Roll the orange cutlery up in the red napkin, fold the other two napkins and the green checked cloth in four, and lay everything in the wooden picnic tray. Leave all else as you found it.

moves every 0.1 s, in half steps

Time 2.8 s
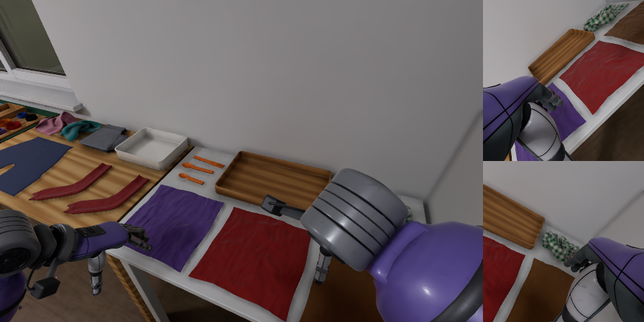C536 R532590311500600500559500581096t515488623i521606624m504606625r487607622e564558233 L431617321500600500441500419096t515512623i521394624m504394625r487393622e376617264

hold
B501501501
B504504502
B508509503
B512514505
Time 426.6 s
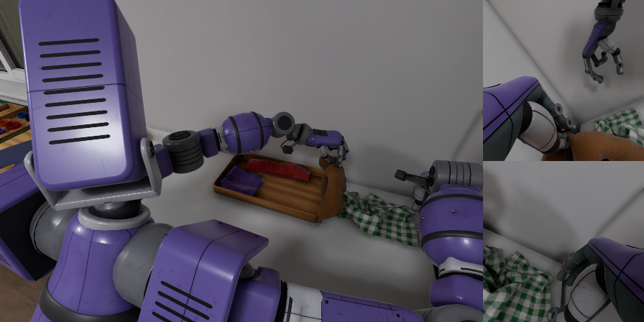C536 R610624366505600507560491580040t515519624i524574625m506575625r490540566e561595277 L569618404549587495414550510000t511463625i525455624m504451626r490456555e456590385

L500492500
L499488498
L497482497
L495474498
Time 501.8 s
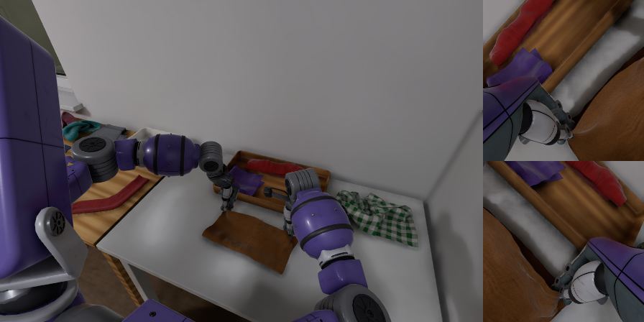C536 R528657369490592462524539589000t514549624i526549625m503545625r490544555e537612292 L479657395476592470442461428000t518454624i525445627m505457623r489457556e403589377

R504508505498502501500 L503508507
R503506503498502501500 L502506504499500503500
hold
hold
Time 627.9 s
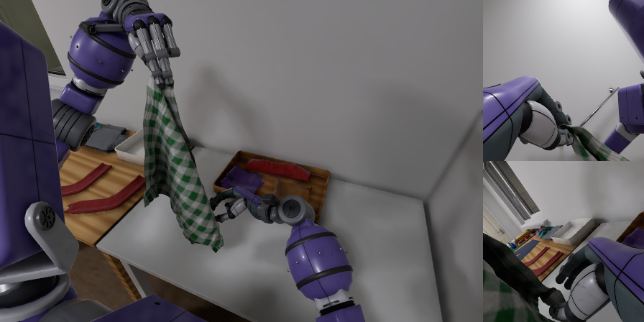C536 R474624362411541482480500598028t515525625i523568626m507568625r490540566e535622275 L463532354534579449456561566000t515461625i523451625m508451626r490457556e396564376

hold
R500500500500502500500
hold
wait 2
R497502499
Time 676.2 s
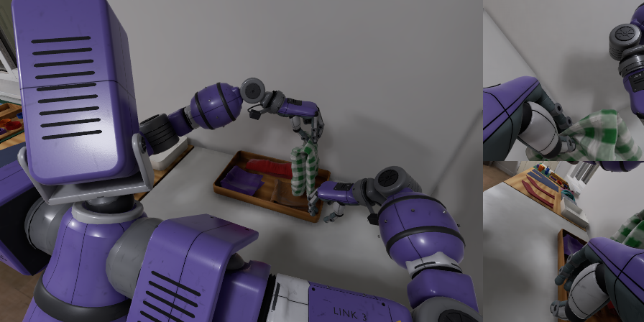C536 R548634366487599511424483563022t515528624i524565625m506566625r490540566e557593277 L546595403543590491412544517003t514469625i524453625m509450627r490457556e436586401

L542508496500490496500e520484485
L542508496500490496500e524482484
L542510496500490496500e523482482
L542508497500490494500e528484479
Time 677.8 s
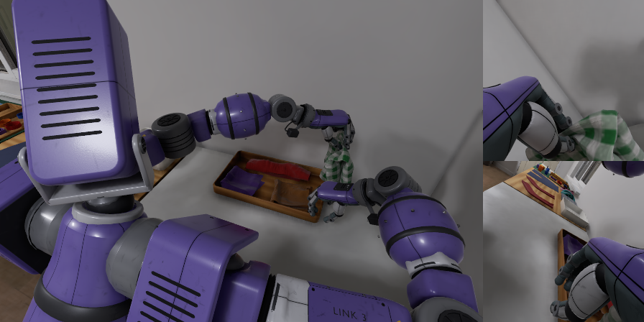C536 R548634366487599511424483563022t515528624i524565625m506566625r490540566e557593277 L569599401552586500414552501003t514469625i524453625m509450627r490457556e452580388

hold
hold
hold
hold
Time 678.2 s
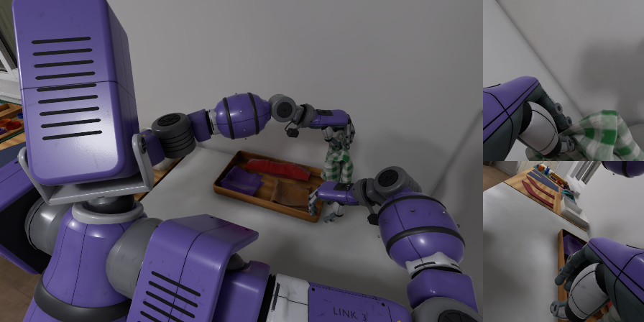C536 R548634366487599511424483563022t515528624i524565625m506566625r490540566e557593277 L569599401552586500414552501003t514469625i524453625m509450627r490457556e452580388

hold
hold
hold
hold
hold
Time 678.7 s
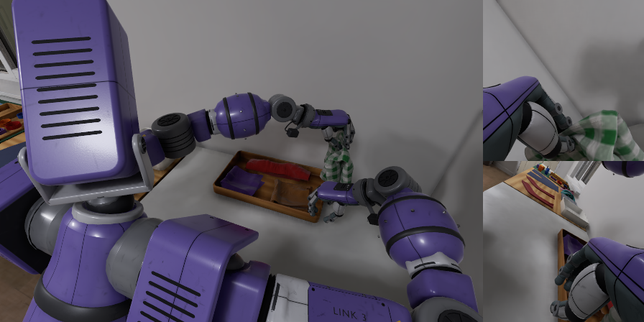C536 R548634366487599511424483563022t515528624i524565625m506566625r490540566e557593277 L569599401552586500414552501003t514469625i524453625m509450627r490457556e452580388

hold
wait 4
L500502500
L502504499
L502510499
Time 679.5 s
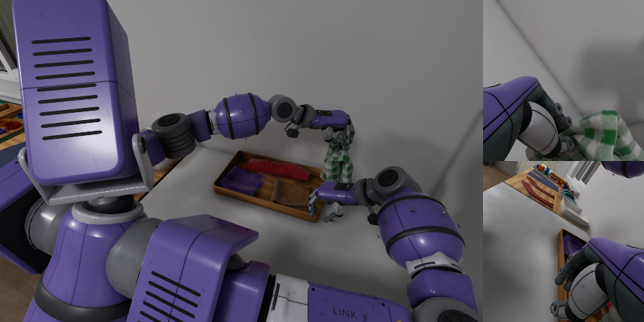C536 R548634366487599511424483563022t515528624i524565625m506566625r490540566e557593277 L569600401552586500414552501003t514469625i524453625m509450627r490457556e452580388

L502514499
L503520501
L502524499
L502526499499502498500
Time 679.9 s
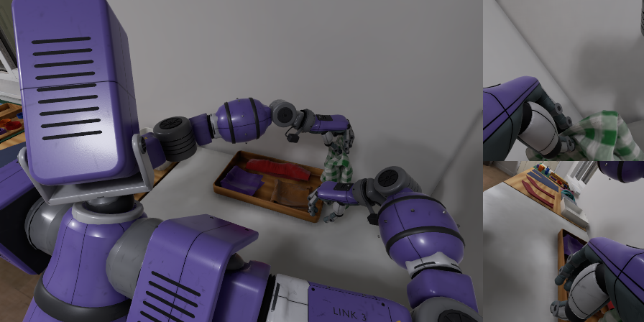C536 R548634366487599511424483563022t515528624i524565625m506566625r490540566e557593277 L569604401552586500414552501003t514469625i524453625m509450627r490457556e452582388

L502526499
L504526498
L504526498
L500524500500502500500
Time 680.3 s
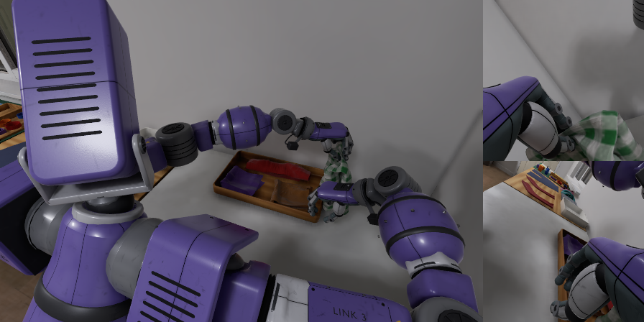C536 R548634366487599511424483563022t515528624i524565625m506566625r490540566e557593277 L570610401552585499415552502003t514469625i524453625m509450627r490457556e452586387

L496522502
L491520504500504500500
L487516505500506500500
L480512509500508500500e485506517
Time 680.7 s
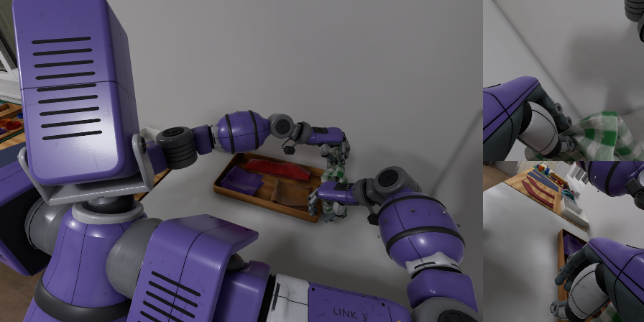C536 R548634366487599511424483563022t515528624i524565625m506566625r490540566e557593277 L568614401552585497415552504003t514469625i524453625m509450627r490457556e451590389

L477508512501510502500e485498517
L473506513501512502500
L472506512499510503500
L472506512499510503500e481500517
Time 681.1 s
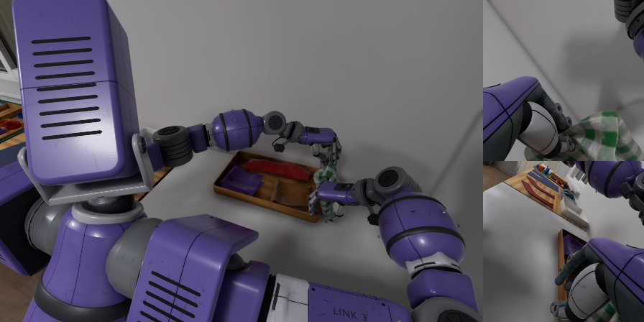C536 R548634366487599511424483563022t515528624i524565625m506566625r490540566e557593277 L563615404551586494415551511003t514469625i524453625m509450627r490457556e447591392

L472506512500512504500
L473506513502512504500
L471508514501510502500
L470508512499510503500e483496516
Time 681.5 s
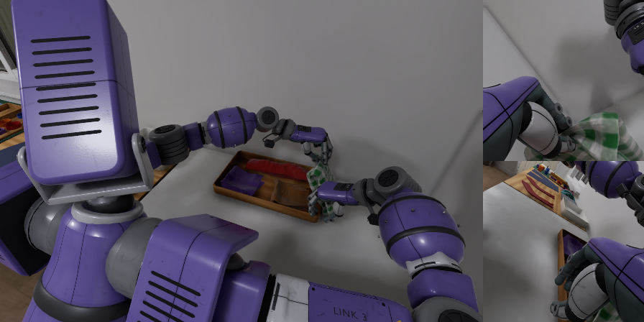C536 R548634366487599511424483563022t515528624i524565625m506566625r490540566e557593277 L557617406548587490415549518003t514469625i524453625m509450627r490457556e444591395

L470508512499510503500
L472506512501508502500
L474508511501508502500
L474508511501508502500
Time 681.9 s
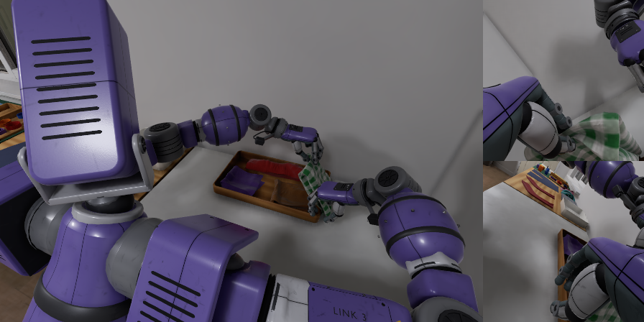C536 R548634366487599511424483563022t515528624i524565625m506566625r490540566e557593277 L551619409546588487416548524003t514469625i524453625m509450627r490457556e440591398

L472508512499508503500
L472508510499508503500
L472508512501508502500
L472508512501508502500
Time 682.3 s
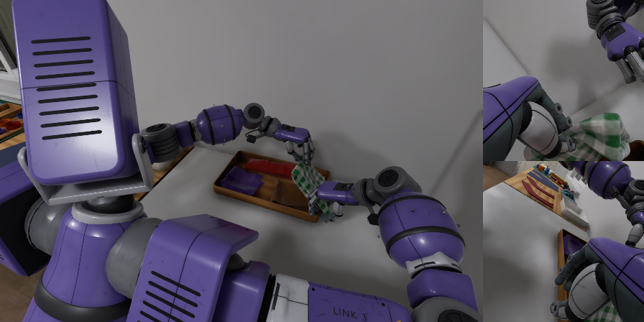C536 R548634366487599511424483563022t515528624i524565625m506566625r490540566e557593277 L545620411544588485416547529003t514469625i524453625m509450627r490457556e436593401

L473508509501510502500
L474510511501508502500
L474510511501506502500
L476512510501506502500
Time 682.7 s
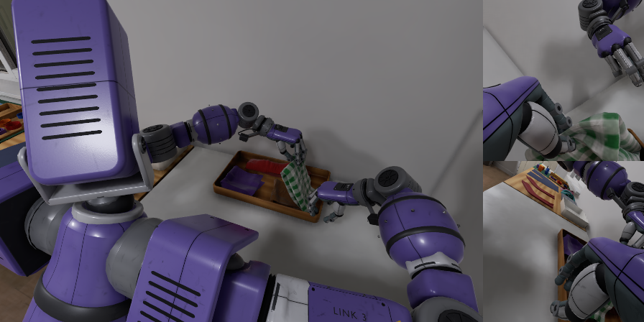C536 R548634366487599511424483563022t515528624i524565625m506566625r490540566e557593277 L539623413542589483418545534003t515469625i524453625m509450627r490457556e433595402

L476514510
L480516509498504501500
L482516508499504503500
L482518508501502502500
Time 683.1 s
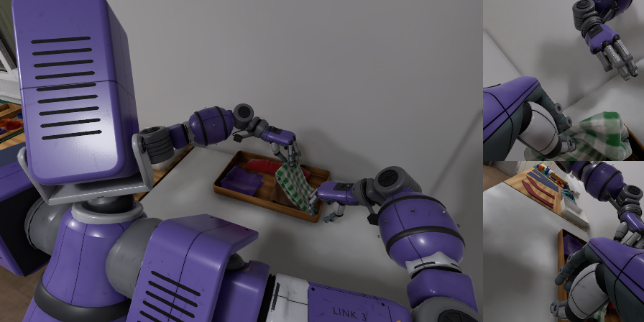C536 R548634366487599511424483563022t515528624i524565625m506566625r490540566e557593277 L534626415541589481418545536003t515469625i524453625m509450627r490457556e431597403

L482518508
L481518506501500502500
L483518507
L483518507501502502500
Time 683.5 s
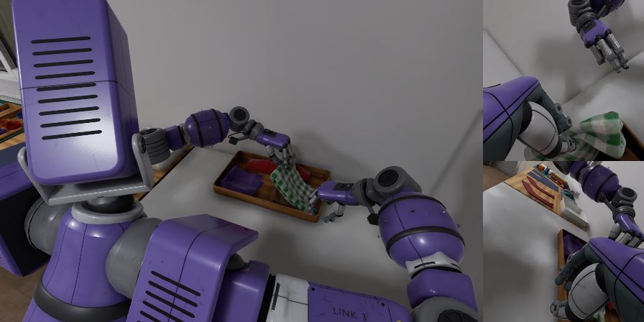C536 R548634366487599511424483563022t515528624i524565625m506566625r490540566e557593277 L530630417540590482418543537003t515469625i524453625m509450627r490457556e427599405

L483516507
L485514506
L489512505501500502500
L493508503
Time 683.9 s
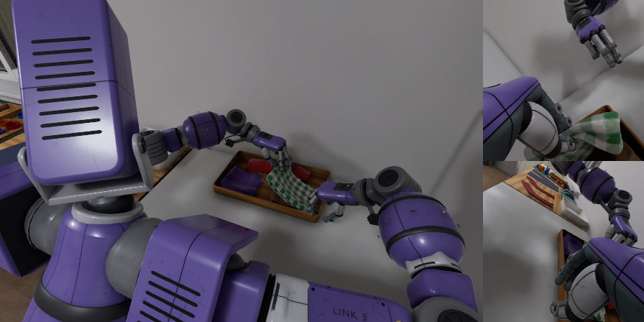C536 R548634366487599511424483563022t515528624i524565625m506566625r490540566e557593277 L527633418539590482418543537003t515469625i524453625m509450627r490457556e425601406

L496506502
hold
L498500501
hold
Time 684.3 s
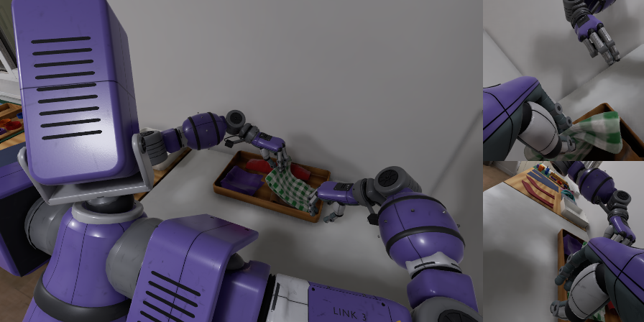C536 R548634366487599511424483563022t515528624i524565625m506566625r490540566e557593277 L527634418538591482417542538003t515469625i524453625m509450627r490457556e424601406

hold
hold
L500502500
L498504501
L494508502
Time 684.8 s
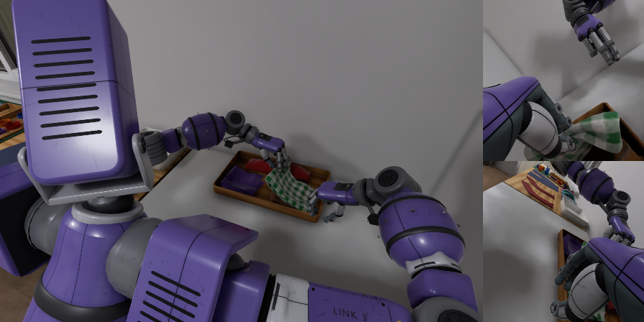C536 R548634366487599511424483563022t515528624i524565625m506566625r490540566e557593277 L526634419538591482417542538003t515469625i524453625m509450627r490457556e424601406

L493510505501500502500
L492514506
L490518506502500504500
L488520507
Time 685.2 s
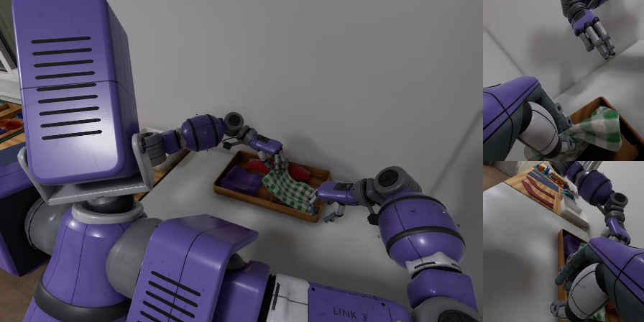C536 R548634366487599511424483563022t515528624i524565625m506566625r490540566e557593277 L524638420537592483417540538003t515469625i524453625m509450627r490457556e423603406

L488520507501500502500
L488520507501500502500
L488520507502500504500
L488520507
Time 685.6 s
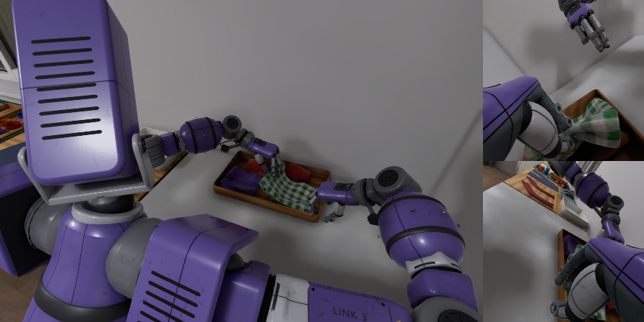C536 R548634366487599511424483563022t515528624i524565625m506566625r490540566e557593277 L521642421535592484416538538003t515469625i524453625m509450627r490457556e422604406

L490518506502500504500
L490518506e496498502
L492516506502500504500
L492516506
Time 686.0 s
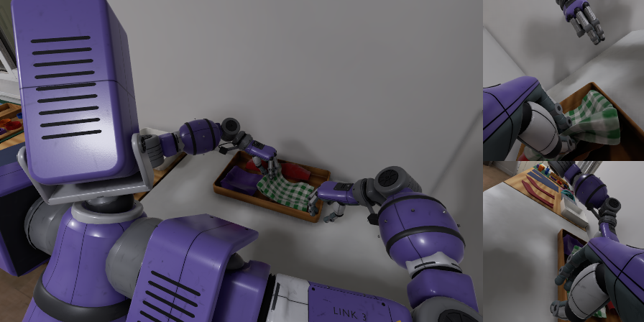C536 R548634366487599511424483563022t515528624i524565625m506566625r490540566e557593277 L520646423533593485415536538003t515469625i524453625m509450627r490457556e421605406

L494516502502502504500
L494516502
L494514502501500502500
L493514505502500504500
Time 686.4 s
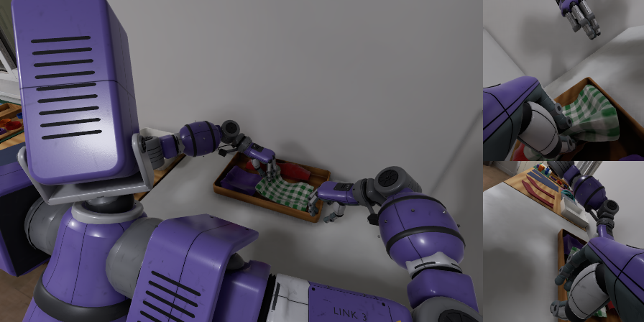C536 R548634366487599511424483563022t515528624i524565625m506566625r490540566e557593277 L518649423531594485415535539003t515469625i524453625m509450627r490457556e421606406

L495514504503500503500
L494514502
L494514502501500502500
L495512504502500504500
